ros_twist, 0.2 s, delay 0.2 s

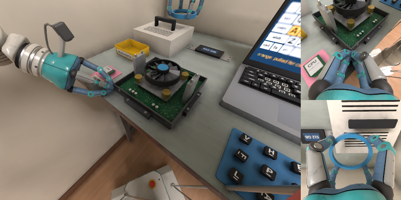R 601 -344 962, 0 0 -100, 96 -28 0, 93, tips 0 -55 124, 54 0 123, 0 52 123, -52 0 123. L 385 -1 867, -23 -79 -57, -79 -19 58, 0, tips 0 5 123, 6 0 124, 0 -4 123, -5 0 124. Base. Head -21 50. Camera 148 -26 1066, 60 -23 -77, -36 -93 0

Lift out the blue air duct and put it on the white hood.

right_twist: {linear: {x: -0.001, y: -0.001, z: -0.055}, angular: {x: 0.00, y: 0.01, z: 0.02}}
right_gripper: {position: 0.078}
right_thumb: {thumb_x: 0.000, thumb_y: 0.000, thumb_z: 0.000}
right_index: {index_x: 0.000, index_y: 0.000, index_z: 0.000}
right_middle: {middle_x: 0.000, middle_y: 0.000, middle_z: 0.000}
right_ring: {ring_x: 0.000, ring_y: 0.000, ring_z: 0.000}
left_twist: {linear: {x: 0.000, y: 0.000, z: 0.000}, angular: {x: 0.00, y: 0.00, z: 0.00}}
left_gripper: {position: 0.000}
left_thumb: {thumb_x: 0.000, thumb_y: 0.000, thumb_z: 0.000}
left_index: {index_x: 0.000, index_y: 0.000, index_z: 0.000}
left_middle: {middle_x: 0.000, middle_y: 0.000, middle_z: 0.000}
left_ring: {ring_x: 0.000, ring_y: 0.000, ring_z: 0.000}
cmd_vel: {linear: {x: 0.000, y: 0.000}, angular: {z: 0.00}}
head: {pan: 0.00, tilt: 0.00}
